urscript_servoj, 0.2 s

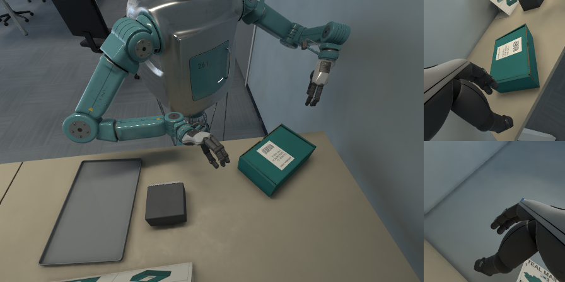R joints 0 56 -46 134 -74 -65 100, 432 -245 958, 88 -6 -47, 47 -3 88, 63, tips 15 8 124, 21 85 126, 4 86 125. L joints 46 48 -27 113 77 -82 -18, 468 216 969, 1 0 -100, -50 87 0, 56, tips 15 -11 125, 21 -82 126, 4 -82 125. Torso joints 299. Base. Camera 644 -485 1464, -45 43 -78, 70 72 0
servoj([-0.0038, 0.9695, -0.7949, 2.3399, -1.2946, -1.1413, 1.7514]) # right
rq_move(88) # right
set_thumb([0.015, 0.008, 0.124]) # right
set_index([0.021, 0.085, 0.126]) # right
set_middle([0.004, 0.086, 0.125]) # right
servoj([0.7958, 0.8410, -0.4783, 1.9640, 1.3424, -1.4282, -0.3195]) # left
rq_move(106) # left
set_thumb([0.015, -0.011, 0.125]) # left
set_index([0.021, -0.082, 0.126]) # left
set_middle([0.004, -0.082, 0.125]) # left
set_torso([0.299])
set_base([0.000, 0.000, 0.0000])

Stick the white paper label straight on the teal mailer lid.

servoj([-0.0035, 0.9684, -0.7949, 2.3396, -1.2939, -1.1417, 1.7504]) # right
rq_move(87) # right
set_thumb([0.015, 0.007, 0.124]) # right
set_index([0.021, 0.086, 0.126]) # right
servoj([0.7832, 0.8763, -0.4507, 1.9571, 1.3666, -1.4278, -0.3262]) # left
rq_move(105) # left
set_thumb([0.015, -0.011, 0.124]) # left
set_index([0.021, -0.083, 0.125]) # left
set_middle([0.004, -0.083, 0.125]) # left
